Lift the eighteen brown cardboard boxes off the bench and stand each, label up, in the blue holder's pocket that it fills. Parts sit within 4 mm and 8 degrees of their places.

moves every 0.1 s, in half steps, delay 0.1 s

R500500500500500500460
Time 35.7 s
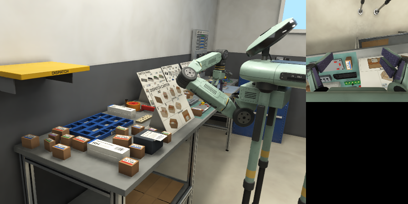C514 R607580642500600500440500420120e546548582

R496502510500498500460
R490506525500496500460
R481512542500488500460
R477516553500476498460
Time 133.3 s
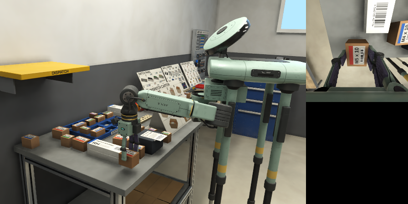C514 R477607478500600500550500587053e564565483

R468448584498516500500
R465470594500522500500
R465484596502530500500
R467494594502536500500
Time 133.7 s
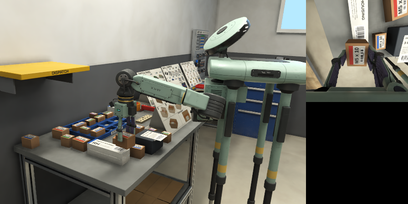C514 R469597499500600499564501577053e555560486

R468498588500538500500
R468498588500538500500
R468498584502536500500
R468500586502538500500
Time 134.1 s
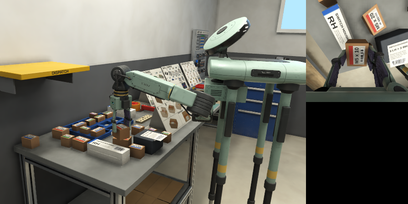C514 R463596516500600499581501559053e544560489

R468500586500538500500
R468500586500538500500
R470498584500538500500
R470498584502536500500
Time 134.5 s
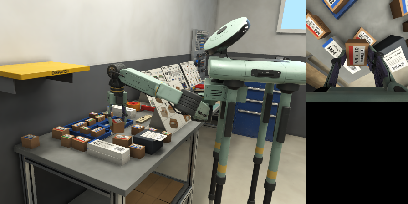C514 R456597534500600499594500534053e531559494

R468500586502536500500
R468500586500538500500
R468500584500538502500
R470498584502536502500
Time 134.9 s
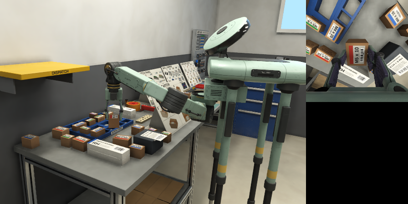C514 R449597553500600499600500506053e518560502

R470498584502536500500
R468498584500538500500
R468500586500538502500
R468500588500536502500
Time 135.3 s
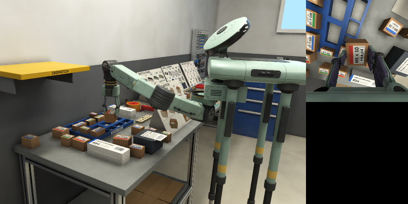C514 R443597571500600500598500479053e505560514

R467504592500534500500
R465508596500532500500
R465518592502524502500
R471528582502514502500
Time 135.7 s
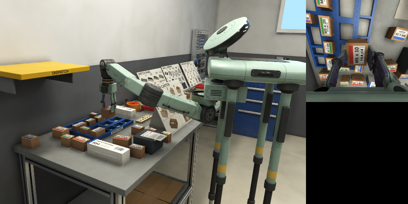C514 R435598591501600499589499455053e494562530

R481532554502506502500
R490530527
R497518508
R500506500500500500500
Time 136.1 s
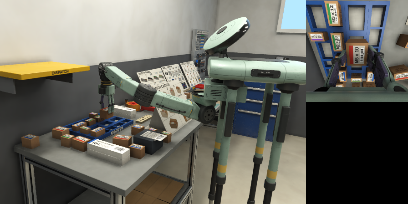C514 R432605601500600500587500451053e490565535

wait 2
R500498500
hold
R500508500
R500524500
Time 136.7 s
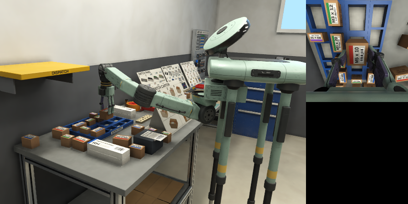C514 R432605601500600500587500451053e490565535

R500536500
R500536502
R502534500
R500530500
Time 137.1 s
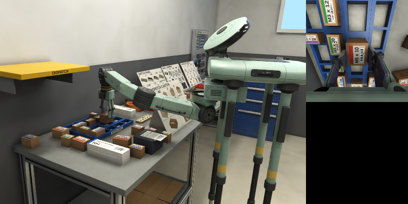C514 R432612601500600500587500451053e490568533

R500526500
R500526500
R500520500
R500508500
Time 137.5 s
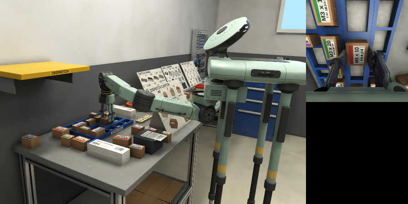C514 R432619601500600500587500451053e489571533

hold
hold
R500502498500500502510
R500502498500500502509
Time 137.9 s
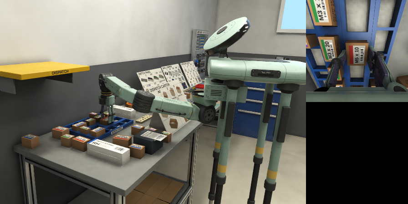C514 R432619601499600500587501451056e489571532

R500500500500500500500
hold
R500490500
R500474498
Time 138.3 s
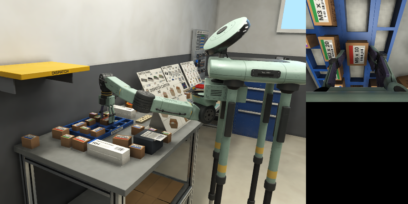C514 R432618601499600500587501451063e489571532

R508456485500500500519
R522444465
R536446439
R545464420500498500500
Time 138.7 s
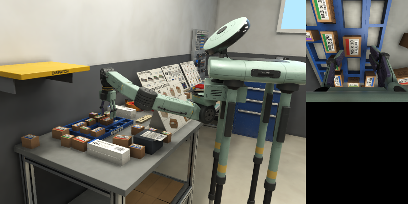C514 R436608594499600500587501451078e494566527

R551480409
R556490406500498498500
R555496408500498498500
R556500404500496498500
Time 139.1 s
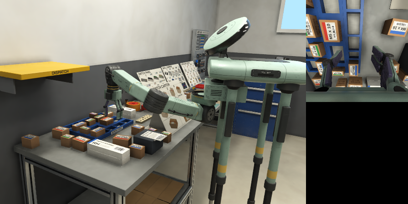C514 R447605574498600500588502453082e507565509

R556502402
R556502406498498498500
R556502406498496498500e592482446
R556500406e597480451
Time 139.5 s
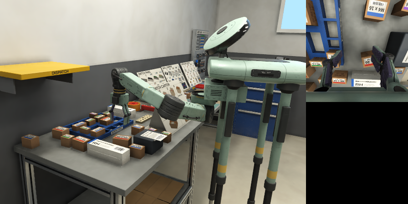C514 R459605554498600500589501455082e525566495

R556500402500496498500e594498454
R556500406
R555502408500498498500e594500468
R556502406500498498500e599486477
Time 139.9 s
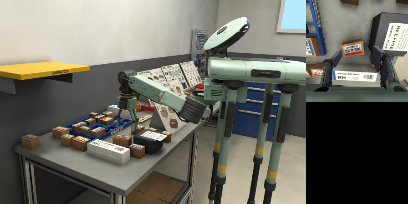C514 R471605533499600500590501457082e546566486

R553506407498498498500e590498482
R550512413498498498500e580516482
R539518433e562512490
R525520455e549492500
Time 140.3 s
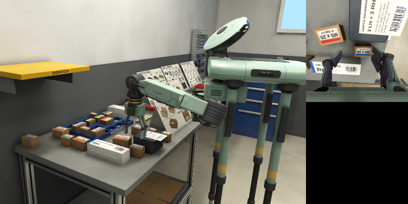C514 R482608515499600500591501458082e564567482

R512516478e528482504
Re512486504
hold
hold
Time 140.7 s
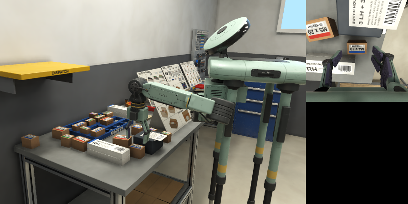C514 R484610512500600500591500458082e568565483

R500514500
R500528500
R500540500
R500544502
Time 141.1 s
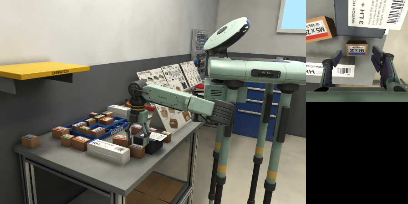C514 R483615512500600500591500458082e568567482

R500540500
R500528500500500500476
R500516500
R500508500
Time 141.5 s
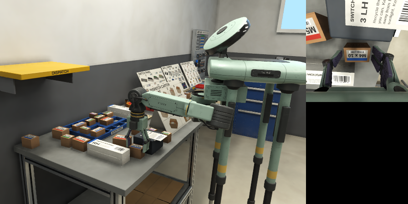C514 R484621513500600500591500458077e568570481

hold
hold
hold
hold
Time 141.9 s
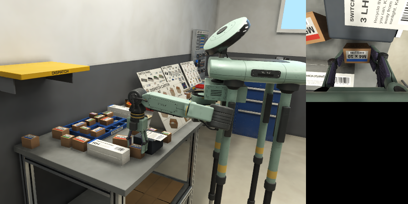C514 R484622513500600500591500458066e568570481

hold
R500484500
R500464500
R500438500
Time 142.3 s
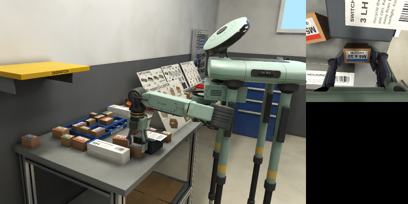C514 R483618512500600500591500458065e568569482

R499418506
R493406519500496500500
R486408536500490500500
R477426555500478500500e456458519
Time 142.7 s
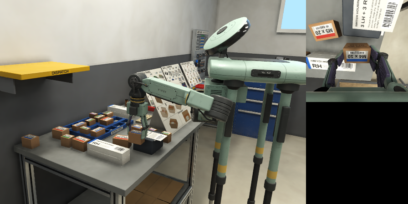C514 R482599517500600500592500461065e564559485

R473448569500470500500e443478515
R473468571500466500500e438496510
R473482569500464500500e440500511
R475490567502462500500e441498515
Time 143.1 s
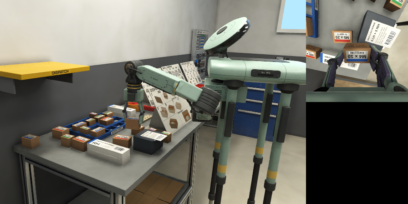C514 R476591531500600499599500485065e551556488

R475494565502464500500e447496516
R475498567502464500500e444496519
R475500565500464500500e446496522
R473500567500462500500e445494526
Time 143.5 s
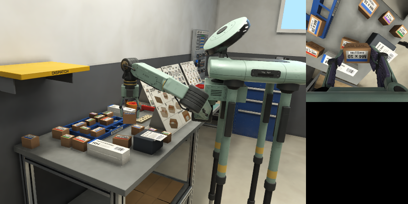C514 R471591545500600500599500512065e539555493

R473500567500462502500e451484531
R475500565500464502500
R475498567500464502500e452486533
R475498567502464500500e444500534
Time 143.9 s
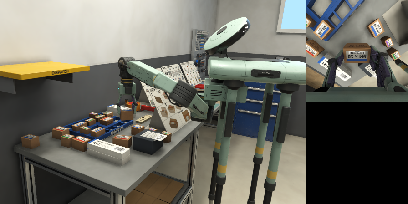C514 R465591560500600499592500539065e528551500

R473500567502462500500e450494537
R474500565500464500500e455490539
R475500567500464502500e447502540
R475502567500464502500e451502541
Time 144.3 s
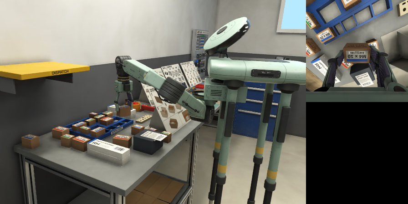C514 R460591574500600499578500563065e517551508

R475506567502462500500e451506543
R475512569502464500500e448514544
R473524571500466502500e450512549
R473542567500470502500
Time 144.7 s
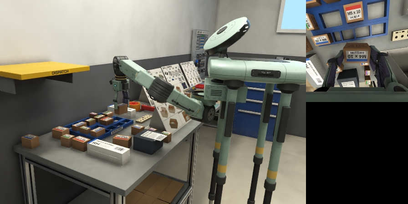C514 R454594589500600500558500581065e506553518

R479556557500478500500
R486552534502488500500
R494538513
R500520502
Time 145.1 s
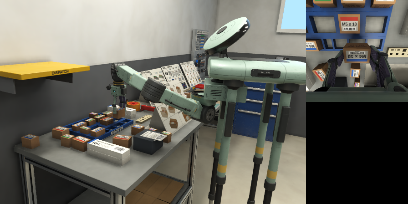C514 R451604597500600500549500587065e500556523

hold
hold
hold
R500516500
R498534500
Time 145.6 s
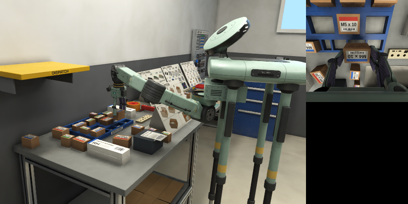C514 R451605597500600500549500587065e500557523

R498542500
R500538500
R502534500
R500528500
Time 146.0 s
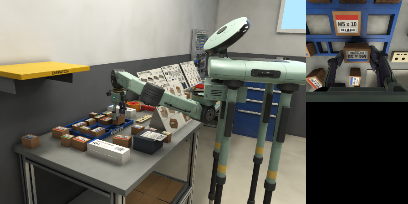C514 R451614598500600500549500587065e499560522

R500528500
R500526500
R500516500
hold
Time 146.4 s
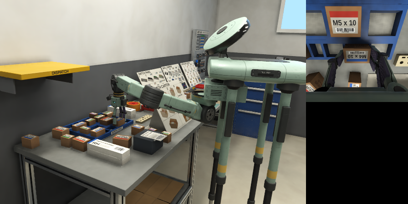C514 R451620597500600500549500587065e499563521

hold
R500500500500500500510
R500500500500500500508
hold
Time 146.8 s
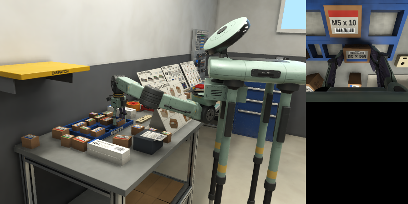C514 R451620598500600500549500587070e499563521

hold
R500490500
R500470500
R502454488500498500495
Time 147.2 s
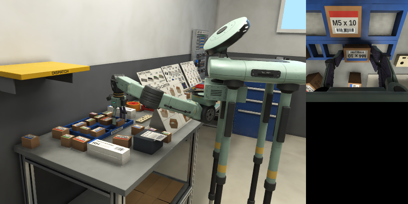C514 R450617597500600500549500587074e499561521

R507448469
R513454443500496500500
R518466422500490500500
R519480406498486500500
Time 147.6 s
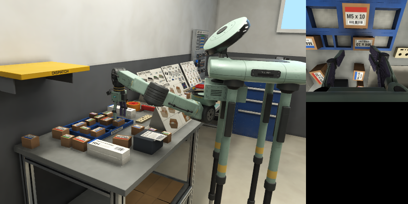C514 R453608586500600500545500589069e507557514

R520490400498486500500
R522494398500486498500
R522498400500486498500
R520500400500484500500
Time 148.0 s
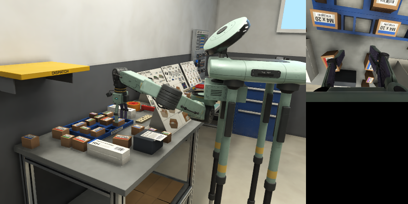C514 R458606565500600500536500593069e521558501

R520504402498484500500
R521506404498486498500
R520508414500490498500
R515510430500494500500
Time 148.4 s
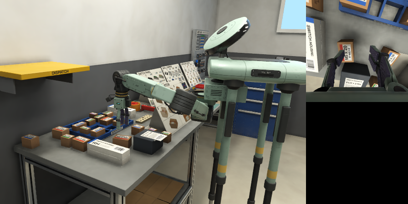C514 R462607544500600500526500597069e535560492

R510514453
R504512474
hold
hold
